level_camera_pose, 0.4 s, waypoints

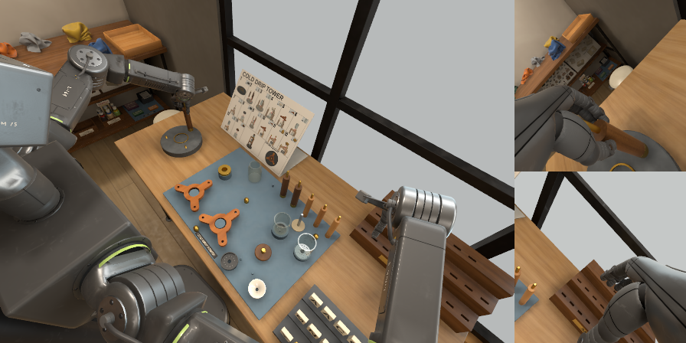R 307 485 254, 0 100 0, 65 0 76, 81, tips 13 -10 103, 18 89 104, 3 90 105, -11 90 102, -24 88 86. L -297 672 870, -1 100 0, 58 0 -81, 19, tips 13 -25 104, 20 -57 105, 5 -56 105, -8 -34 54, -18 -33 49. Base. Camera 820, 2 78 62, 100 -3 0
R577621313500600500565500576081t500500500i500500500m500500500r500500500l500500500 L426668468499600500558500419019t500500500i500500500m500500500r500500500l500500500 B500500500

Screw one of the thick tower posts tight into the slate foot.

R577621314500600500566500576081 L425668468500600500471499404004t501482493i499509497m500510496r500500497l500500497 B501501500
